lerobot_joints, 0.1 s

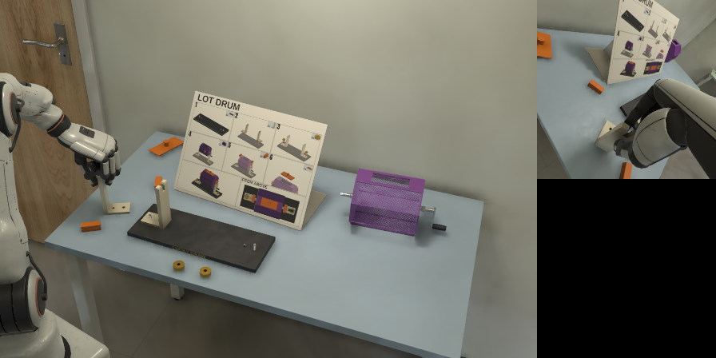R joints -44 26 95 -63 80 90, 567 305 110, 0 0 -100, 64 -77 -1, 5, tips 21 46 176, 22 83 178, 9 62 105, -14 57 94, -31 56 84. Torso joints 414. Base. Camera -356 -853 1116, 68 45 -58, 56 -83 1
{"j1.pos": -43.9, "j2.pos": 26.5, "j3.pos": 95.0, "j4.pos": -62.8, "j5.pos": 79.7, "j6.pos": 90.2, "grip.pos": 4, "thumb_x.pos": 21.3, "thumb_y.pos": 46.1, "thumb_z.pos": 176.4, "index_x.pos": 22.3, "index_y.pos": 83.2, "index_z.pos": 178.5, "middle_x.pos": 8.9, "middle_y.pos": 61.6, "middle_z.pos": 105.4, "ring_x.pos": -13.8, "ring_y.pos": 57.5, "ring_z.pos": 93.8, "little_x.pos": -30.7, "little_y.pos": 56.0, "little_z.pos": 84.0, "t1.pos": 414.3, "forward.pos": 0.0, "left.pos": 0.0, "turn_left.pos": 0.0}

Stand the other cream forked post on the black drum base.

{"j1.pos": -43.9, "j2.pos": 26.4, "j3.pos": 95.0, "j4.pos": -62.8, "j5.pos": 79.7, "j6.pos": 90.2, "grip.pos": 0, "thumb_x.pos": 21.3, "thumb_y.pos": 50.1, "thumb_z.pos": 176.4, "index_x.pos": 23.3, "index_y.pos": 77.2, "index_z.pos": 178.5, "middle_x.pos": 8.7, "middle_y.pos": 61.6, "middle_z.pos": 105.5, "ring_x.pos": -13.8, "ring_y.pos": 57.5, "ring_z.pos": 93.4, "little_x.pos": -30.5, "little_y.pos": 56.0, "little_z.pos": 84.1, "t1.pos": 414.3, "forward.pos": 0.1, "left.pos": -0.2, "turn_left.pos": 0.0}
